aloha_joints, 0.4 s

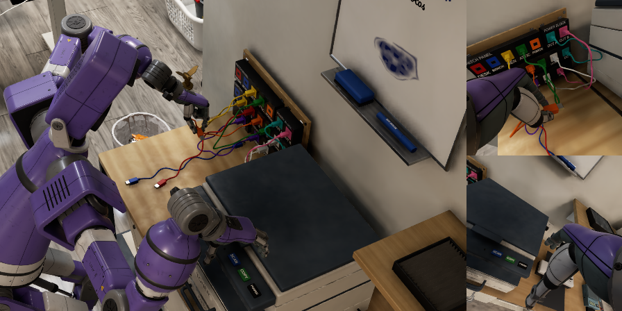R joints 64 87 29 99 -89 115 -172, 340 -481 459, 0 0 -100, 100 0 0, 96, tips 15 -12 123, 21 106 124, 4 106 125, -13 107 122. L joints 133 66 -104 126 63 -55 76, 507 165 201, 0 -29 -96, -100 0 0, 3, tips 17 -34 124, 16 -58 126, 7 -45 63, -10 -43 55. Torso joints 363. Base. Camera -61 -1308 1675, 30 64 -71, 92 -38 4
[2.319, 1.150, -1.818, 2.191, 1.093, -0.953, 1.321, 0.03, 0.017, -0.034, 0.124, 0.016, -0.058, 0.126, 0.007, -0.045, 0.063, -0.010, -0.043, 0.055, 1.123, 1.524, 0.497, 1.723, -1.551, 2.005, -2.998, 1.00, 0.015, -0.012, 0.123, 0.021, 0.106, 0.124, 0.004, 0.106, 0.125, -0.013, 0.107, 0.122, 0.363, 0.000, 0.000, 0.000]

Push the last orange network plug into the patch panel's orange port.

[2.381, 0.908, -1.783, 2.154, 0.989, -1.338, 1.962, 0.00, 0.020, -0.064, 0.110, 0.022, -0.027, 0.110, 0.007, -0.045, 0.062, -0.010, -0.043, 0.056, 1.123, 1.539, 0.493, 1.715, -1.539, 1.996, -2.998, 1.00, 0.015, -0.012, 0.123, 0.021, 0.106, 0.124, 0.004, 0.106, 0.125, -0.013, 0.107, 0.122, 0.360, 0.000, 0.000, 0.000]
